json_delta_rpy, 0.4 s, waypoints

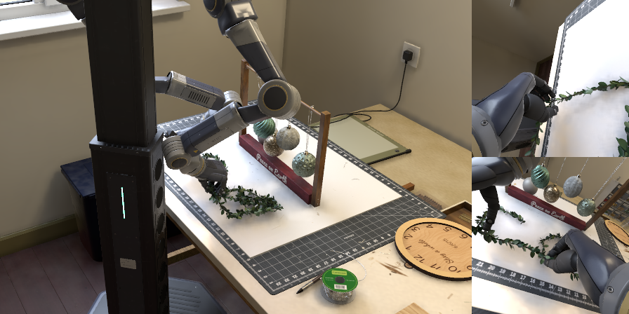R 24 -185 123, 25 10 -96, 64 -76 9, 0, tips 14 40 125, 17 49 125, 4 46 124, -12 47 122, -27 49 109. L 159 -71 119, -32 11 -94, -8 -99 -8, 17, tips 15 -31 124, 21 -63 126, 4 -63 125, -12 -63 122, -27 -65 109. Camera -1387 -538 1088, 84 17 -51, 21 -98 3

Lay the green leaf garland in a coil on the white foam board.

{"right": {"thumb": {"thumb_x": 4.2, "thumb_y": 22.8, "thumb_z": -8.8}, "index": {"index_x": 2.0, "index_y": -13.0, "index_z": -4.7}, "middle": {"middle_x": 0.7, "middle_y": -3.6, "middle_z": -2.1}, "ring": {"ring_x": 0.0, "ring_y": 0.2, "ring_z": 0.0}, "little": {"little_x": -0.2, "little_y": 0.4, "little_z": -0.1}}, "left": {"position": {"x": -1.6, "y": -0.4, "z": -3.2}, "grip": 0.08, "thumb": {"thumb_x": 0.0, "thumb_y": -4.0, "thumb_z": 0.0}, "index": {"index_x": 0.0, "index_y": 6.8, "index_z": -0.9}, "middle": {"middle_x": 0.0, "middle_y": 4.0, "middle_z": 0.0}, "ring": {"ring_x": 0.0, "ring_y": 6.0, "ring_z": 0.0}, "little": {"little_x": 0.0, "little_y": 5.0, "little_z": 0.0}}}
